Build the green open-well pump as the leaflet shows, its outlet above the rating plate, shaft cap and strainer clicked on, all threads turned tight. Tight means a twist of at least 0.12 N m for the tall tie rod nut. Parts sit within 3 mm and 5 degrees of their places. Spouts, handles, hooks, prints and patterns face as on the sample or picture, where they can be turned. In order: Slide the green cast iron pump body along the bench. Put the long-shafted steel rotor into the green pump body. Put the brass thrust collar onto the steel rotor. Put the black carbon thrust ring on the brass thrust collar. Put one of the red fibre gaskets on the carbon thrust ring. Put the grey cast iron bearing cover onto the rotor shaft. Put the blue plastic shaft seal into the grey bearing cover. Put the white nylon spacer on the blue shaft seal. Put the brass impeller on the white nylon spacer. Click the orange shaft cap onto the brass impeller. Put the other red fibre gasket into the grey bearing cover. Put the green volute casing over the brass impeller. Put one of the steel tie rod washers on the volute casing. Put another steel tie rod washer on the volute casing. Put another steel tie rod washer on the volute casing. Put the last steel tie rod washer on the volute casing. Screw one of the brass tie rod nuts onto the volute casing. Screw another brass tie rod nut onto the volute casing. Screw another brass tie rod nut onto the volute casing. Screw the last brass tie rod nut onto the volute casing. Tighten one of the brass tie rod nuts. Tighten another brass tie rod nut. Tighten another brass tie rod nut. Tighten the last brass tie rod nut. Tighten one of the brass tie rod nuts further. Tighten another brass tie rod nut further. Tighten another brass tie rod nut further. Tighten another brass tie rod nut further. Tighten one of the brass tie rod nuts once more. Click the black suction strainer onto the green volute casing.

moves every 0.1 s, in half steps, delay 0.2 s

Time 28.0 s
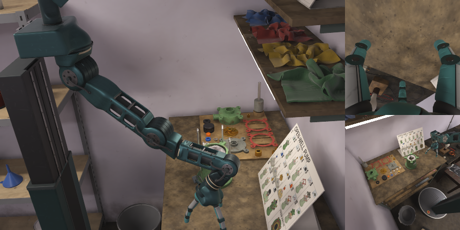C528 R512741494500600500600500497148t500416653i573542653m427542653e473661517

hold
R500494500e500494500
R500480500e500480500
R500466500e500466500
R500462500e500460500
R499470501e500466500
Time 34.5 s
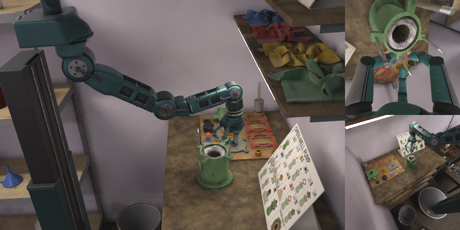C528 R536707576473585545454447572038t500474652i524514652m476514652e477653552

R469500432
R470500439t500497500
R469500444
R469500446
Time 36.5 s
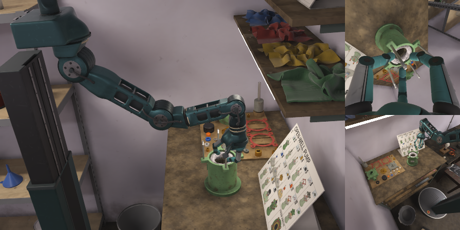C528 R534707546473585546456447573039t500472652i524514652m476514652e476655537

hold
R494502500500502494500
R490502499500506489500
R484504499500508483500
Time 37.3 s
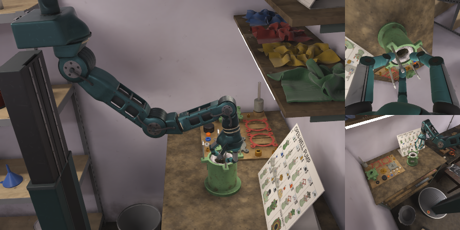C528 R532707546485587547454452575039t500472653i524514652m476514652e468664537

R483504503500508480500
R482504516501506487500
R480502531501502493500
R480500543
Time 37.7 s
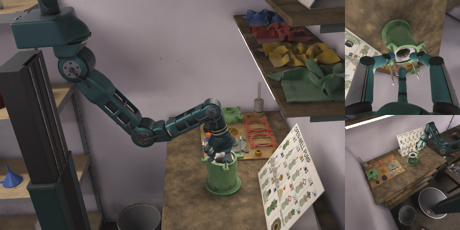C528 R528708545502588548453459578039t500472653i524514652m476514652e457672538

R483500545
R502500538
R523500523
R537500506
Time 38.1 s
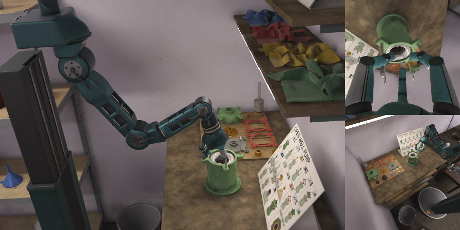C528 R524708554505588548452460578039t500472653i524514652m476514652e452676542

R542500494
R554498491t500496501
R562498488t500493501
R569498487500496497500
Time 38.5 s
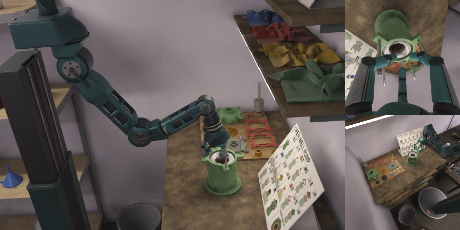C528 R527708555505588548454459579036t500477651i524514652m476514652e456674542

R571500488t500492502
R565500488t500491502
R559498494t500492502
R561500496t500491502
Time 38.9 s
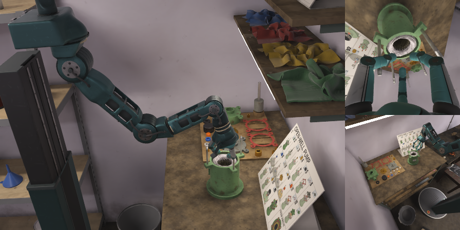C528 R535708552505588548455459580037t500475651i524514652m476514652e462669541

R561500496
R540500489t500491502
R514500480t500491502
R500494477t500491502
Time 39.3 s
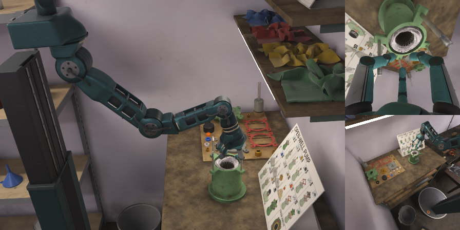C528 R542708550506588548455459580038t500473652i524514652m476514652e468663540

R494482480t500493502
R494466486
R497450489t500500501
R499446493t500505499
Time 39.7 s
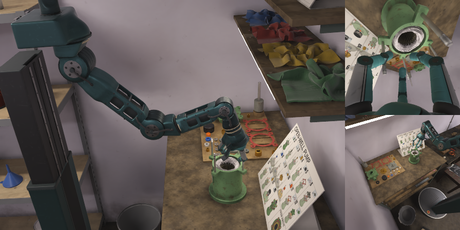C528 R543707547506588548453460579043t500466654i524514652m476514652e467665538

R500454494t500506498
R500474497t500505498
hold
hold
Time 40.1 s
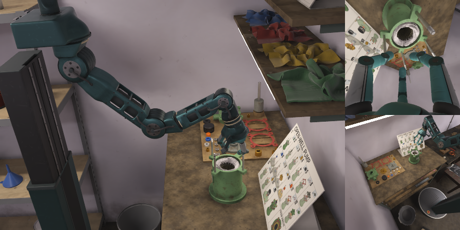C528 R542696544505588548453460578041t500470653i524514652m476514652e470662537

Rt500501500
R500500500
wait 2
R499490493494498500500t500505500i496498500m504498500
R497480483490496499500t500510500i491495500m509495500
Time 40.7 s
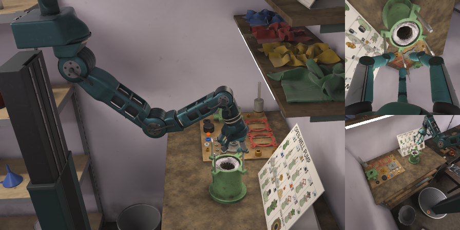C528 R542696544505588548453460578039t500472652i524514652m476514652e470662536

R496476473482492499500t500511500i490494500m510494500
R494480463476488499500t500503499i496497498m504498498
R494484458470486499500t500516493i480489489m519489489
R493488453469484497500t500504501i497498501m503498501
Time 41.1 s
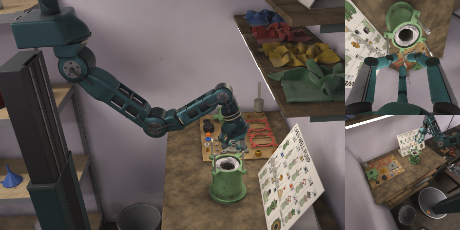C528 R542693541504591542450466579023t500481652i517510652m483510652e470661537

R491490455467484499500t500509496i489494494m511494494
R490492453469484500500t500495503i506504504m494504504
R493496456470486502500t500496502i505503503m495503503
R494500460473488502500m495503504
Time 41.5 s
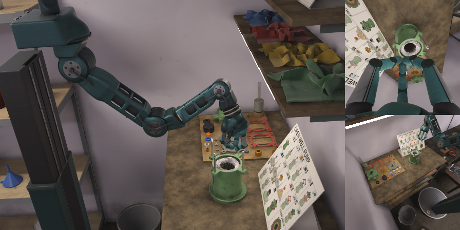C528 R540690531502598521441484579002t500489650i507504649m492504649e470661537

R494504472480490503500
R497508480487492501500
R499506490493496501500
hold
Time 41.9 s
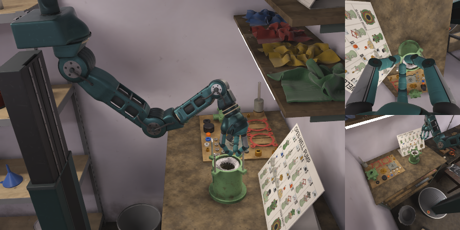C528 R539690522500600503434498575012t500486652i512507652m487507652e469663538

R500500500
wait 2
B500500505
B500500513
B500500523
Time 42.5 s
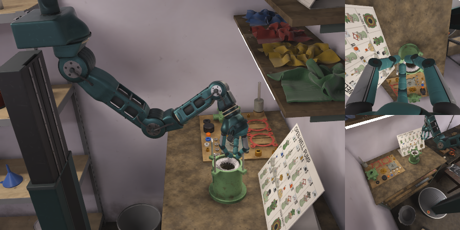C528 R539691521500600500432500574012t500486652i512507652m487507652e469663538

R500500503 B500500532
B500500542
B500500550
R500500503 B500500557
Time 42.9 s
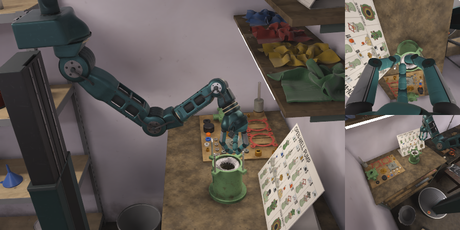C528 R540691529500600500428500570012t500486652i512507652m487507652e469663543

B500500563
B500500570
R499498501 B500500575
B500500579
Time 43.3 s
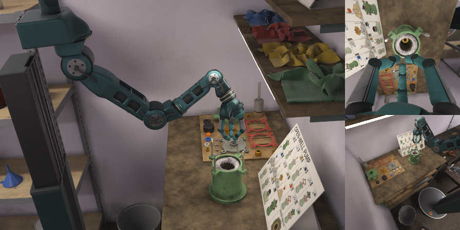C528 R540691554500600500418500557012t500486652i512507652m487507652e468663556

B500500582
B500500584
R499500501 B500500585
B500500585
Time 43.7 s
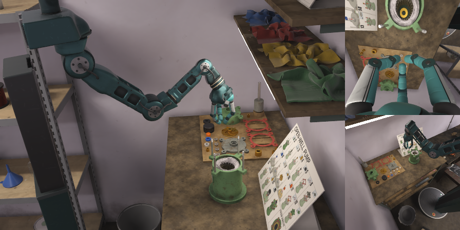C528 R533691588500600500407500537012t500486652i512507652m487507652e463663573

R500500500 B500500583
B500500581
B500500577
B500500573
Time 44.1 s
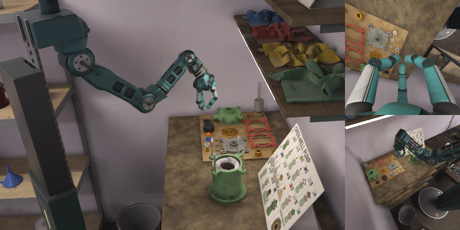C528 R518691623500600500401500514012t500486652i512507652m487507652e453663591

B500500567
B500500561
R501500499 B500500554
B500500545
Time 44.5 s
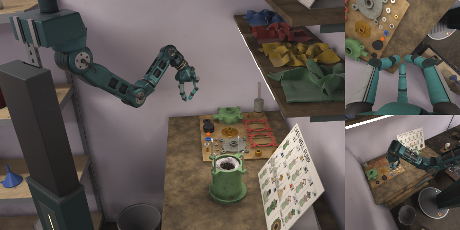C528 R498691648500600500400500492012t500486652i512507652m487507652e441663603

B500500537
R501500499 B500500528
B500500519
R503500497 B500500509
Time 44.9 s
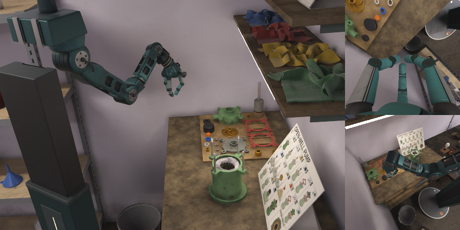C528 R481691663500600500403500477012t500486652i512507652m487507652e431663611

B506500502
B520500500
B536500501
B548500503
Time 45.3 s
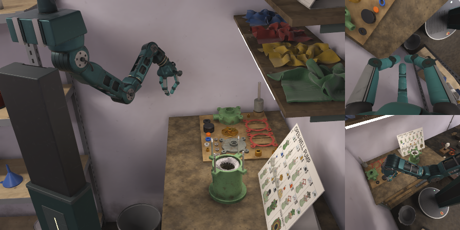C528 R479690666500600500403500475012t500486652i512507652m487507652e432663614

B552500503
B548500503
B536500502
R494492489 B519500502
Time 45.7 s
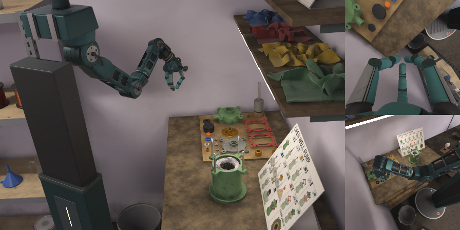C528 R487691682500600500403500474012t500486652i512507652m487507652e439663628

hold
hold
hold
hold
